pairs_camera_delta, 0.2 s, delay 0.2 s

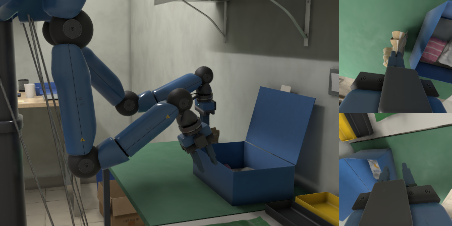R 116 157 1316, 39 86 33, -86 46 -21, 37. L 145 65 1753, 4 95 32, 33 28 -90, 3. Base. Camera 1334, 0 -98 -18

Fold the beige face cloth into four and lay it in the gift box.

L: position x=+1 y=+0 z=-2 rotation rx=+0.2 ry=-0.1 rz=+0.4 grip=-3 | base forward=+0 left=+0 turn_left=+0.0
